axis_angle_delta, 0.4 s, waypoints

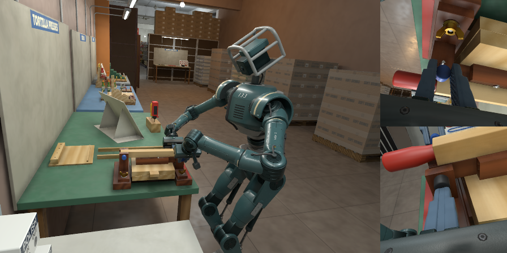R 410 -16 887, 4 96 -29, 100 -4 1, 0. L 413 117 916, -1 -67 -74, 100 -2 1, 19. Base. Camera 708 1104 1387, -29 -91 -29, -96 28 8

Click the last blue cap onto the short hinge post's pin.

right position: 0.0 0.0 0.0
left position: 0.0 -0.6 -2.1; rotation: 1.00 0.00 0.00 0.5; gripper: 1.5
base: 0.0 0.0 0.0
